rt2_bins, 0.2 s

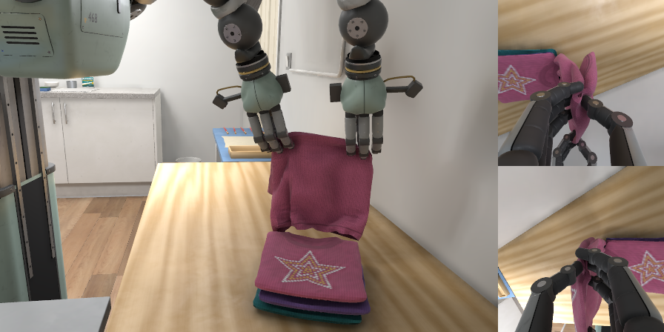R 648 -44 240, 16 29 -94, -12 -94 -31, 1, tips 0 -5 143, 23 1 144, 0 14 148, -23 6 144. L 487 -22 239, 33 26 -91, 12 94 31, 4, tips 0 7 143, 23 -5 144, 0 -15 147, -23 -8 145. Base. Camera 473 -783 398, -6 96 -27, 100 7 3

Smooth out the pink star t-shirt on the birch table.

0 127 118 125 128 128 128 254 128 128 128 128 128 128 128 128 128 128 128 128 126 118 124 126 126 128 255 128 128 128 128 128 128 128 128 128 128 128 128 128 128 128
